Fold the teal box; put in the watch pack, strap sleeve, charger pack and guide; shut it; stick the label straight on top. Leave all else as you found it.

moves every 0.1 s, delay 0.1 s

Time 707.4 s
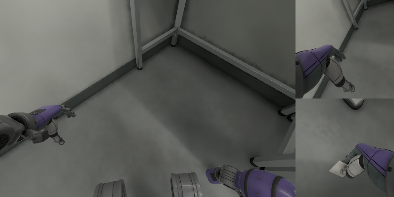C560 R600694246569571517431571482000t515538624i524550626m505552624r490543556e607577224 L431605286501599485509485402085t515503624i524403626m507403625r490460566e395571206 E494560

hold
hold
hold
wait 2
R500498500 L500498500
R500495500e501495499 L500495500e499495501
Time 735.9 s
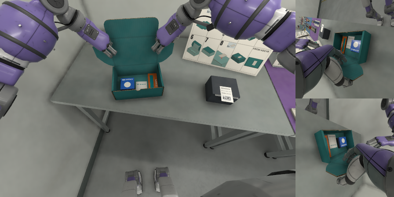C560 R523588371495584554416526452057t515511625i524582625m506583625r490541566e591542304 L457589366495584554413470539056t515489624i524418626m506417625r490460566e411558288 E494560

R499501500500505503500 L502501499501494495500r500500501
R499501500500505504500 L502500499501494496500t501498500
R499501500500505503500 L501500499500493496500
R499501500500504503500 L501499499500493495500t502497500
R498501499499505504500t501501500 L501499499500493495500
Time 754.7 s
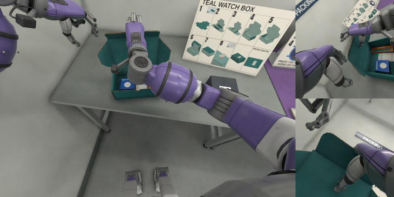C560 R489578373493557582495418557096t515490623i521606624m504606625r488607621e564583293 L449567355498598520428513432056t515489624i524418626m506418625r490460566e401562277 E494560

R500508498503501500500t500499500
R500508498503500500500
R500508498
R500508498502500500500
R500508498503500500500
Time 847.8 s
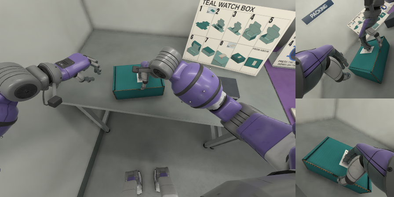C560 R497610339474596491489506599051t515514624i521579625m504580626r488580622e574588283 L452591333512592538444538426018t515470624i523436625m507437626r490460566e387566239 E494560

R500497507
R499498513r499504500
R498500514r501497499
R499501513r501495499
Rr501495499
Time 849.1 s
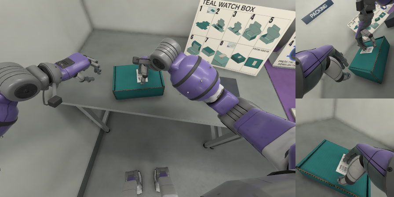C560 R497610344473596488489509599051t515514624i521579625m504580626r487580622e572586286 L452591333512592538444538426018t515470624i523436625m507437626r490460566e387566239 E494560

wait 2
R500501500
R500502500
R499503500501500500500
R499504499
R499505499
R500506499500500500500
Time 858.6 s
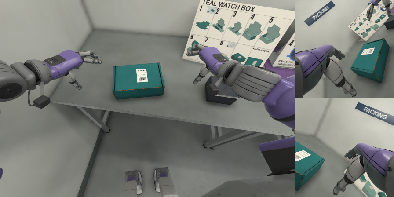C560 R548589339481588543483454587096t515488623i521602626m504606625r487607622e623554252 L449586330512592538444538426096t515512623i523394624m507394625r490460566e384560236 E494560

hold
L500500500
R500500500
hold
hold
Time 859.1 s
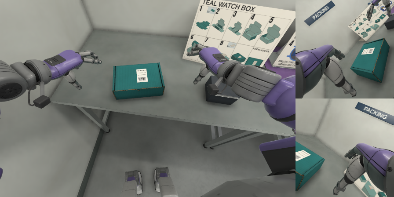C560 R548589339481588543483454587096t515488623i521602625m504606625r487607622e623554252 L449586330512592538444538426096t515512623i523394624m507394625r490460566e384560236 E494560

hold
hold
hold
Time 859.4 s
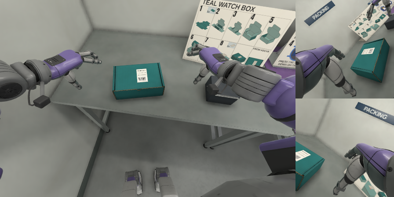C560 R548589339481588543483454587096t515488623i521602625m504606625r487607622e623554252 L449586330512592538444538426096t515512623i523394624m507394625r490460566e384560236 E494560

hold
hold
hold
hold
hold
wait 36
done
